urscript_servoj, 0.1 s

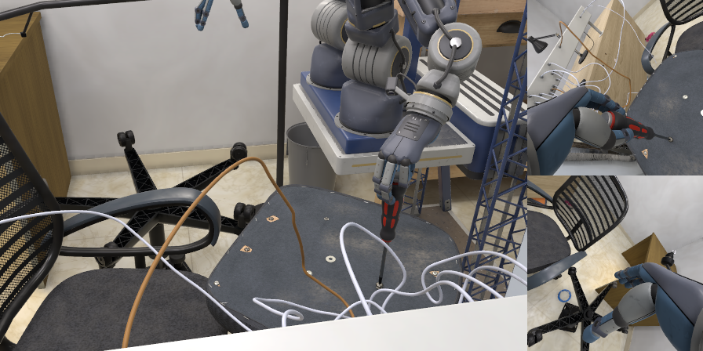R joints -18 -14 11 132 -28 32 50, 521 7 951, 0 0 -100, 100 0 0, 81, tips 13 -10 103, 18 89 104, 3 90 105, -11 90 102. L joints 38 24 -55 119 -100 -48 72, 338 581 852, 3 4 -100, -78 -62 -5, 21, tips 12 -21 104, 20 -52 105, 4 -55 105, -8 -36 47. Torso joints 359. Camera 651 1224 1289, -16 -84 -51, -98 18 1
servoj([-0.3177, -0.2432, 0.1883, 2.2999, -0.4952, 0.5603, 0.8670]) # right
rq_move(0) # right
set_thumb([0.013, -0.010, 0.103]) # right
set_index([0.018, 0.089, 0.104]) # right
set_middle([0.003, 0.090, 0.105]) # right
set_ring([-0.011, 0.090, 0.102]) # right
servoj([0.6704, 0.4228, -0.9627, 2.0841, -1.7422, -0.8335, 1.2611]) # left
rq_move(190) # left
set_thumb([0.012, -0.021, 0.104]) # left
set_index([0.020, -0.052, 0.105]) # left
set_middle([0.004, -0.055, 0.105]) # left
set_ring([-0.008, -0.036, 0.047]) # left
set_torso([0.359])

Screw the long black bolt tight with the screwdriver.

servoj([0.8649, 0.5302, -0.8554, 1.8978, -1.9170, -1.2122, 0.9832]) # left
rq_move(236) # left
set_thumb([0.012, -0.042, 0.097]) # left
set_index([0.018, -0.047, 0.104]) # left
set_middle([0.004, -0.039, 0.098]) # left
